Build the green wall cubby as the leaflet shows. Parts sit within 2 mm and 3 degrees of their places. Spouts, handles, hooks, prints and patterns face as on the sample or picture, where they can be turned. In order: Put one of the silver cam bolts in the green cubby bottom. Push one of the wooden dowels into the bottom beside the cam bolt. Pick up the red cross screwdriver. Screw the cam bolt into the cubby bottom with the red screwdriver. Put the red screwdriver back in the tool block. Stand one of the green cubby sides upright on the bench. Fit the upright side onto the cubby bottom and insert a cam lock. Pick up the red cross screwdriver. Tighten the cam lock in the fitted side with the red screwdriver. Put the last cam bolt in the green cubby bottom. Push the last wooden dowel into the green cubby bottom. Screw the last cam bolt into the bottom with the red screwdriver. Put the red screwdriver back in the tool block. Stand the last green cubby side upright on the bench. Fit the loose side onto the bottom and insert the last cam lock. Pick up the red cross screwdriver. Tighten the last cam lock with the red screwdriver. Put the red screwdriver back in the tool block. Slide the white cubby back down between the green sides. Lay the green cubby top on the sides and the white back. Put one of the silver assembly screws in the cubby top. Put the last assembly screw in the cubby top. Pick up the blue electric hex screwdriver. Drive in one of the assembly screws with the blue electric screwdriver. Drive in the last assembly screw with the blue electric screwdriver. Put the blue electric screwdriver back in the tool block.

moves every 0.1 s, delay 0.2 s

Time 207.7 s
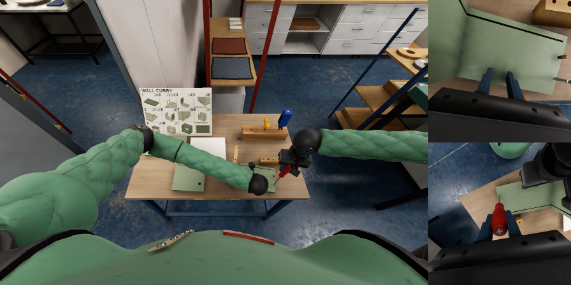C555 R576667329501600500408501539027e682567280 L545709332508592538598500481030e424628347 E500554

R500504499500557500500
R500504499500555500500
R500504499501556500500e500505498
R500504499501555500500
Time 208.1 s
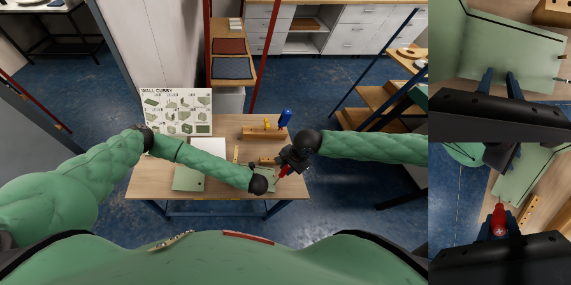C555 R577667329500600500457501590027e682569279 L545709332508592538598500481030e424628347 E500554

R500504499500556500500
R500504499500555500500
R499504499501556500500
R499504499501555500500e499506499
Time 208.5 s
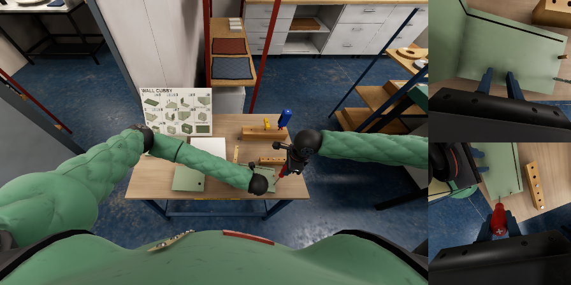C555 R577667329500600499546500589027e683572276 L545709332508592538598500481030e424628347 E500554

R499504499501555500500e499506499
R499504499500557500500e499506499
R499505499501555500500e499507498
R499505499501555500500e499507498
